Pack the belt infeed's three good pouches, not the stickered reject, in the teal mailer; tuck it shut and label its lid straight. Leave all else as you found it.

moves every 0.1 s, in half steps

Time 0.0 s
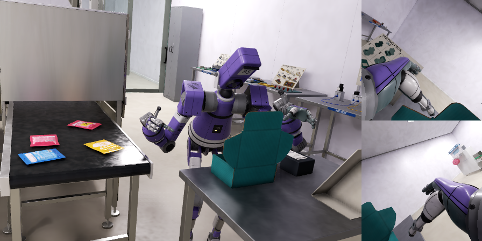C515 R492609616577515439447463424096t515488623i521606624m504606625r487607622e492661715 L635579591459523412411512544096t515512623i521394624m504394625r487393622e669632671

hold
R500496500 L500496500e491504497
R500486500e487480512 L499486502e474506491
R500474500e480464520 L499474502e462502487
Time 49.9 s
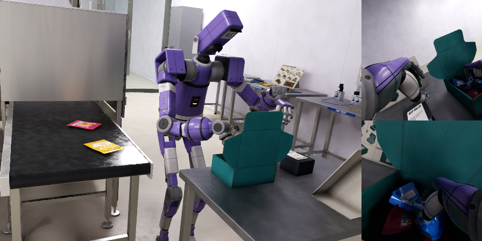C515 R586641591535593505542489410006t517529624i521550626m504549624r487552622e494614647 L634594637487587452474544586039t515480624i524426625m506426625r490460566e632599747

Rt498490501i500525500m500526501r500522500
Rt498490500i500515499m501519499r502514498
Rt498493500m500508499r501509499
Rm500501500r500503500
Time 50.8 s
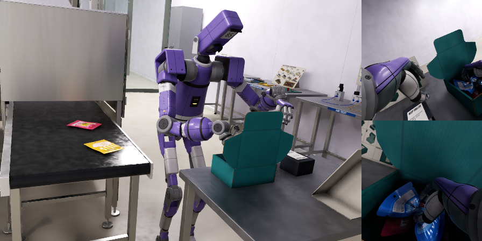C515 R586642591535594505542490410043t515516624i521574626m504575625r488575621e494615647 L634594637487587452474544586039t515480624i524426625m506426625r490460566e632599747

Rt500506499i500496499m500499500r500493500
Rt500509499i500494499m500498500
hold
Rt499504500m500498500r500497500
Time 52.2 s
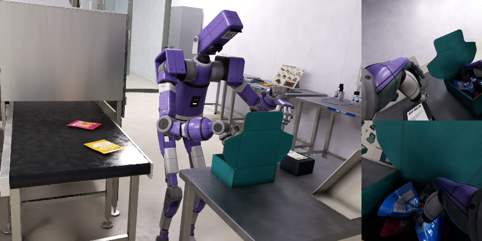C515 R586642590535593505542489410042t516518625i521574626m504574626r488575621e494615647 L634594637487587452474544586039t515480624i524426625m506426625r490460566e632599747

Rt498501500
Rt498501500
hold
Rt497501500
Rt497501500
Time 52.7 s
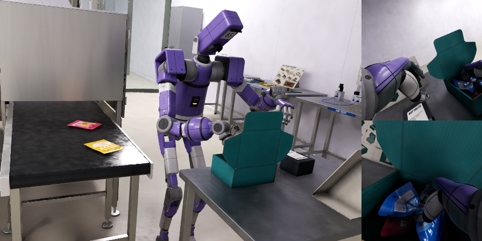C515 R586642591535593505542489410041t515519625i521574626m504574626r488575621e494615647 L634594637487587452474544586039t515480624i524426625m506426625r490460566e632599747

hold
Rt498501500
R500496500t498499500i500502500m500502500r500502500
R497474503t498492500i500507500m500508500r500508500
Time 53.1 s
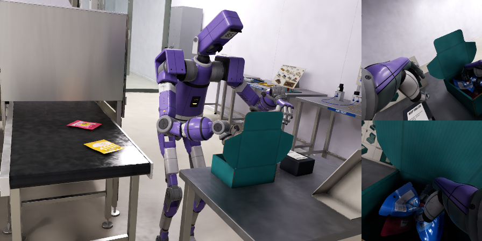C515 R586641591535594505542490410042t515519625i521575626m504575626r488576621e494615647 L634594637487587452474544586039t515480624i524426625m506426625r490460566e632599747

R495448509t498485499i500513500m500513500r500513500
R491420514t499478499i500516500m500516500r500516500e494486481
R482404515500502500500t501480499i500517500m500517500r500518500e492482474
R459412509497506501500t502483499i500514500m500518500r500518500
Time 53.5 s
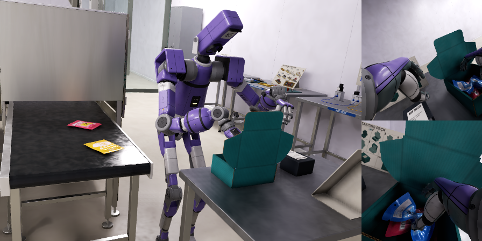C515 R583624593535593504541489409084t514496624i521595626m504595626r488596622e493612643 L634594637487587452474544586039t515480624i524426625m506426625r490460566e632599747

R432426501495512502500t502485497i500517496m500518498r500515498
R410452491490516503500t501485494i500517493m500518494r500518494
R399472485490518503500t501485492i500516491m500518490r500518491
R394484481490518505500t500483490i500517489m500514490r500518489
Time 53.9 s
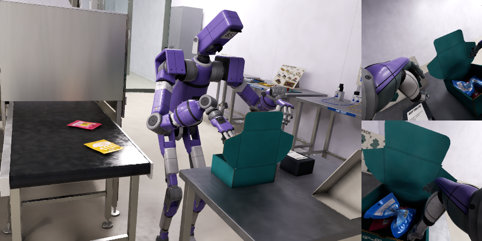C515 R563614591534594494530483406096t515477618i521614620m504617619r487618615e482612643 L634594637487586452474544586039t515480624i524426625m506426625r490460566e632599747

R393488479490520505500t498484487i500518485m500512490r500516488
R393490479490520505500t499489491i500513489m500510492
R393490479490520505500t500495494i500508493m500508494e417488519
R393492479489518507500r500502498
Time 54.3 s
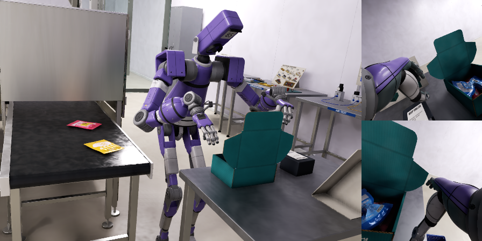C515 R540612586529594481516476404096t515464607i521629607m504629609r487631605e465611647 L634594637487586452474544586039t515480624i524426625m506426625r490460566e632599747

R395494478489518507500
R396496476489520507500
R396496476489520507500
R396498476491518507500
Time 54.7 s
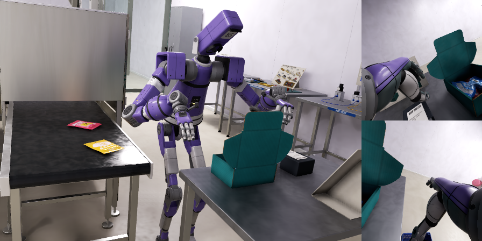C515 R516611580521593470504469405096t515464607i521630607m504630608r487631604e449607654 L634594637487586452474544586039t515480624i524426625m506426625r490460566e632599747

R395500478490518509500
R396500482492518510500
R392500487493520508500e444472544
R394502494495520507500
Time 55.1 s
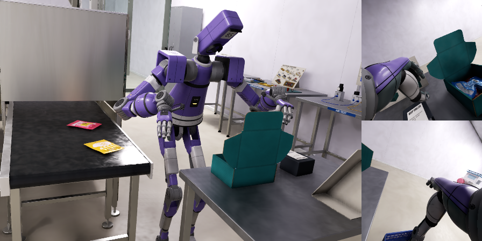C515 R493611577511592463493463407096t515464607i521630607m504630608r487631604e436601663 L634594637487586452474544586039t515480624i524426625m506426625r490460566e632599747

R392502500497518508500
R391500508498518506500
R393500515498518506500
R395502522501518504500
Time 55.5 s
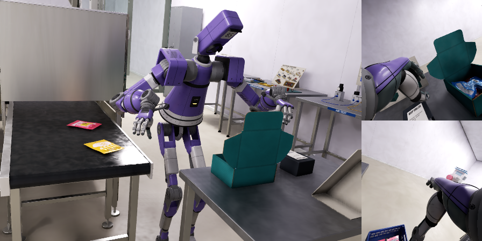C515 R472611578503592461484462409096t515464607i521630607m504630608r487631604e429598676 L634594637487586452474544586039t515480624i524426625m506426625r490460566e632599747

R397504527501518503500
R399508538502518501500
R403512546503518499500
R408516556506518496500e500492583
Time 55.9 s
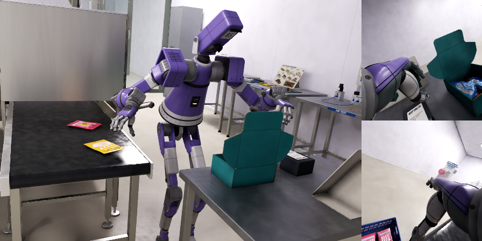C515 R450612586498592462472463411096t515464607i521630607m504630608r487631604e427597693 L634594637487586452474544586039t515480624i524426625m506426625r490460566e632599747

R414518563506518494500e504488584
R419520571505518491500e510486591
R427524578504516489500
R437528582505514487500
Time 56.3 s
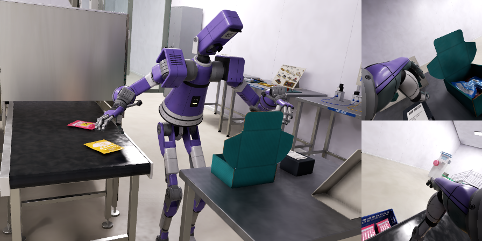C515 R431617604501594466458470415096t515464607i521630607m504630608r487631604e429594712 L634595637487587452474544586039t515480624i524426625m506426625r490460566e632599747

R443532588505514485500
R451534591504514482500
R456538595503514480500
R462538595504512478500
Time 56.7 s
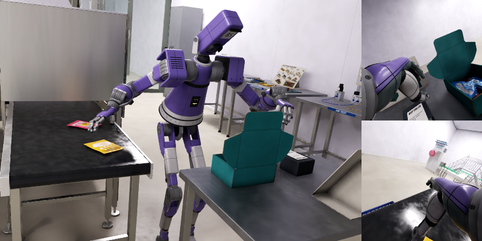C515 R421625624511594468446479419096t515464607i521630607m504630608r487631604e436588732 L634594637487587452474544586039t515480624i524426625m506426625r490460566e632599747

R468540595504512478500
R473540594502510477500
R475542593502510477500
R480532574502508484500
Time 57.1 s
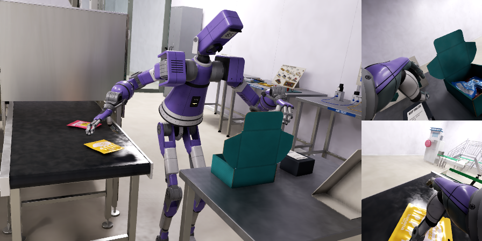C515 R416633644524592468437490423096t515464607i521630607m504630608r487631604e442576746 L634594637487587452474544586039t515480624i524426625m506426625r490460566e632599747

R487524553502506488500
R493514531501504492500e498466512
R496508518500502494500
R497504508
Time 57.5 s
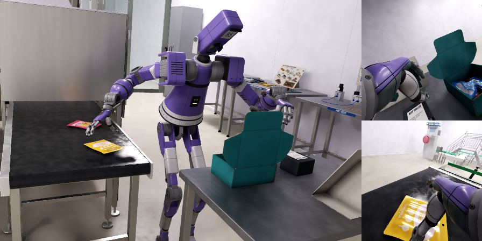C515 R414636650528590468435493425096t515464607i521630607m504630608r487631604e442568749 L634594637487587452474544586039t515480624i524426625m506426625r490460566e632599747

R499502504
hold
hold
hold
R503518499
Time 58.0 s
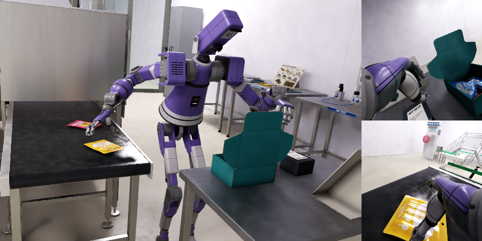C515 R414636650528590468435493425096t515464607i521630607m504630608r487631604e442567749 L634594637487587452474544586039t515480624i524426625m506426625r490460566e632599747

R503536497500498500500
R501552496500496500500
R501562498500496500500
R503556499
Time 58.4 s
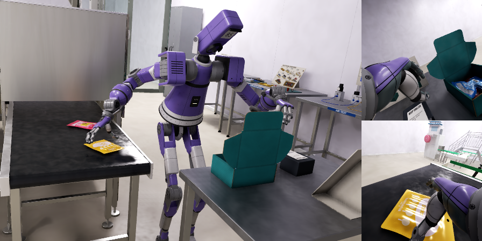C515 R415646650529590468436493423096t515464607i521630607m504630608r487631604e441572746 L634594637487587452474544586039t515480624i524426625m506426625r490460566e632599747

R503544499502498501500
R501524498
hold
hold
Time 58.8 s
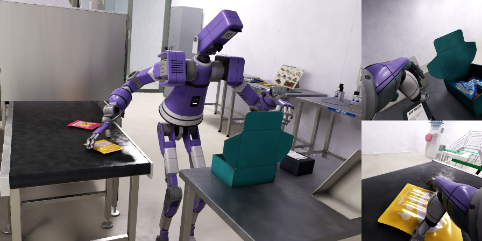C515 R415652649529591469437494423096t515464607i521630607m504630608r487631604e440575744 L634594637487587452474544586039t515480624i524426625m506426625r490460566e632599747

hold
R499498502t500505505i500495505m500494505r500494505
R499494502t500511509i500489509m500489509r500489509
R497492503t500512510i500488510m500488510r500488510
R497492503497500501500t500510507i500487509m500488509r500488509
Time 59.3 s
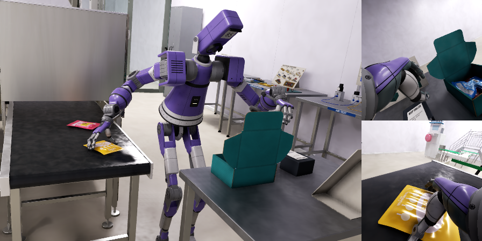C515 R415651650529591469437494423096t515470612i521623613m504623615r488624610e440574744 L634594637487587452474544586039t515480624i524426625m506426625r490460566e632599747

R497494501t500507504i500487508m500488508r500487508
R497494501t500505503i500487508m500487507r500486507
R499496502t500505502i500488505m500487504r500486505
R499496502t500505503i500489503m500487502r499487503
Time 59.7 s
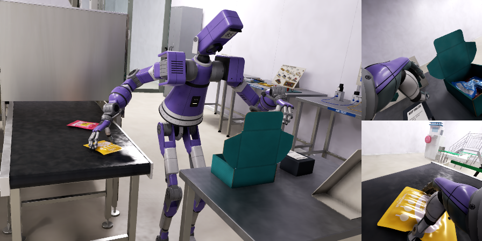C515 R414649650528590468437492423096t516479618i521605624m504608625r488611619e440572745 L634594637487587452474544586039t515480624i524426625m506426625r490460566e632599747

R499498502t500508504i500492501m500488500r499489502
R499498502500500500500t499509504i500491500m500488500r499491502
R499496504t499511504i500488500m500488500r499488501
R499496504500500500500t499513503i500486500m500487500r499486501
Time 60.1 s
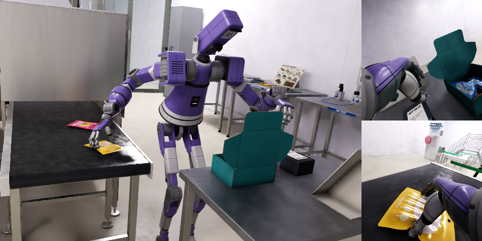C515 R414649650528590468437492423092t515487622i521593625m504594625r488600621e440571745 L634594637487587452474544586039t515480624i524426625m506426625r490460566e632599747

Ri500486500m500488500r500487500
R500498500t500511501i500487500m500488500r500487500
Rt500514500i500487500m500488500r500487500
R500500500497500501500t500514500i500488500m500488500r500488500
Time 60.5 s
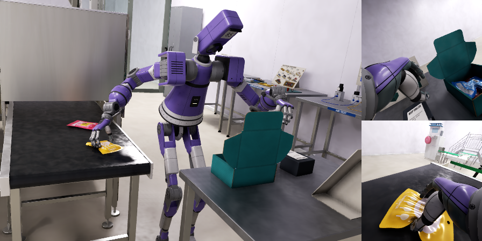C515 R414648651528590468437492423067t516497624i521578625m504581625r488585621e439571745 L634594637487587452474544586039t515480624i524426625m506426625r490460566e632599747

Rt499515500i500488500m500488500r500488500
R499500502t499502501i500488500m500488500r500488500
Ri500489500m500487500r500488500
R502502501499500502500i500494499m500494499r500488500
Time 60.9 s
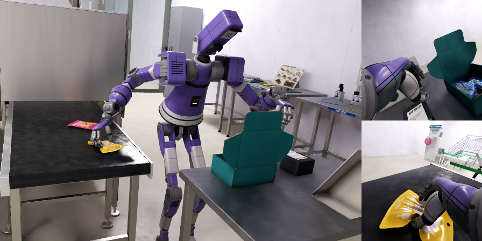C515 R414648651527590466437490423051t515502624i521566626m504569626r488572622e439570746 L634594637487587452474544586039t515480624i524426625m506426625r490460566e632599747

R502502501497500501500i500495499m500493499r500495500
Rt500506500m500498499r500492500
R502504501497500501500t500512501i500494499m500497499r500492500
Rt501518500i499492498m501496498
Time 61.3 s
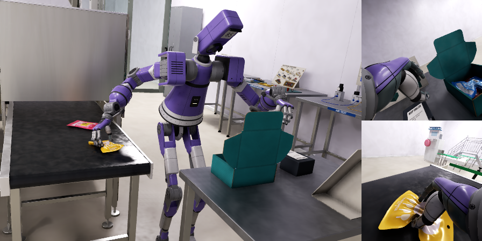C515 R414648651526590465437487423046t515503624i521563625m504565626r488566623e440570746 L634594637487587452474544586039t515480624i524426625m506426625r490460566e632599747

R503504503t500517499i499491497m501495498r500492499
Rt500515499i499492498m500495499r500492499
R502504501t500514498i500490498m500492499r500489499
Rt500513499i500491499m500492500r500489499
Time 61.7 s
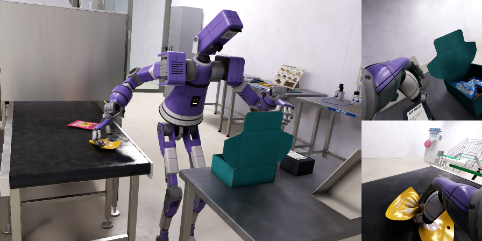C515 R414647651525590464438487423027t516515624i520556624m504560624r488560623e440570746 L634595637487587452474544586039t515480624i524426625m506426625r490460566e632599747

Rt500512498i500490498m500492499r500489499
R502504501t500512499i500491499m500492499r500490498
Rt500512498i500491498m500493498r500491498
Rt499511498i499492498m500493499
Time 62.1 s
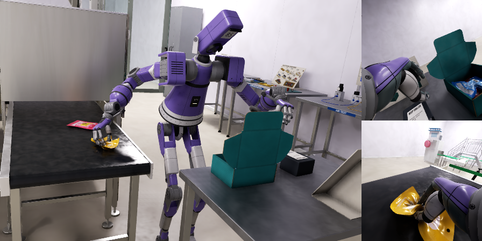C515 R414647651525590464438487423012t517523624i521547624m504552624r487551622e440570746 L634595637487587452474544586039t515480624i524426625m506426625r490460566e632599747

Rm500493499
Rt499505499i499496499
Rt499503500i500498500m501495500
hold
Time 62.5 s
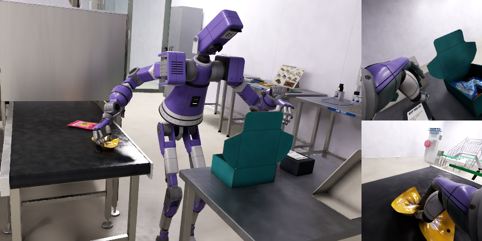C515 R414647651525590464438487423008t516524624i520545624m503549625r487549622e440570746 L634594637487587452474544586039t515480624i524426625m506426625r490460566e632599747

Ri501499500
R502504501t499505500i501501500m500497499
R502496501t499505500
R502486501t499504500i500501500m500498499
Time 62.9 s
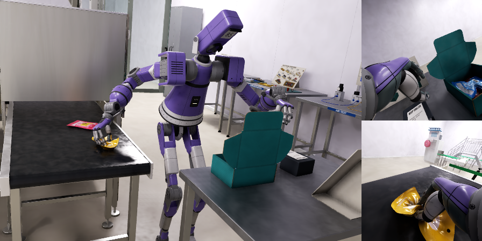C515 R414647651526590465437487423010t516522625i521545624m504548626r487548622e440570746 L634594637487587452474544586039t515480624i524426625m506426625r490460566e632599747

R500472500
R500458500
R500446500t499504499
R500440500
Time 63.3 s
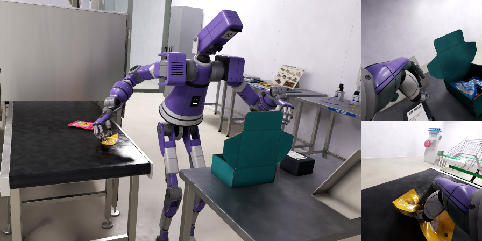C515 R414640651526590465437488423011t516522625i521546624m504548626r487548622e441565749 L634594637487587452474544586039t515480624i524426625m506426625r490460566e632599747

R501436498
R501440498e505468510
R501446498e511484510
R500456500e515496512
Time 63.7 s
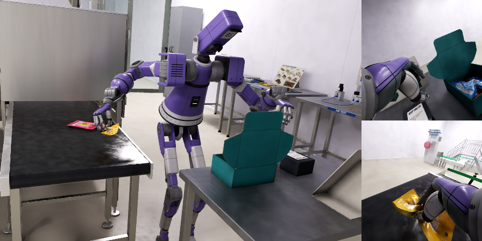C515 R414627651526590465437488423011t516522625i521546624m504548626r487547622e443559751 L634595637487587452474544586039t515480624i524426625m506426625r490460566e632599747

R500474500e512504508
Re504504501
hold
hold
